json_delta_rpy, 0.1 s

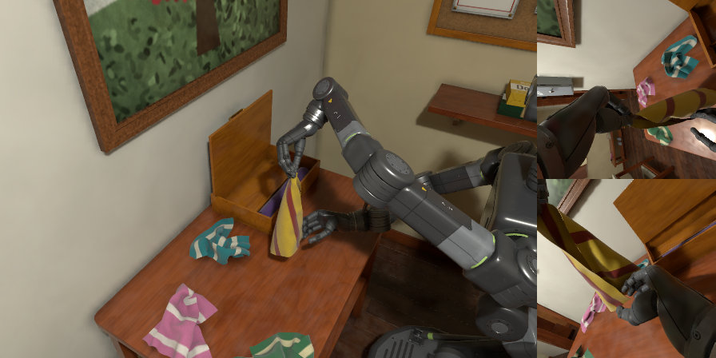R 515 134 139, 37 91 -21, 93 -38 0, 28, tips 15 25 124, 21 68 125, 4 69 126, -12 69 122, -27 71 109. L 565 141 355, -33 49 -81, -88 -47 7, 0, tips 15 -45 125, 20 -56 127, 3 -47 126, -12 -47 122, -28 -49 109. Camera 237 894 982, 37 -69 -62, -88 -47 0

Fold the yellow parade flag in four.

{"right": {"position": {"x": -0.7, "y": 0.8, "z": 0.7}, "grip": 0.30}}
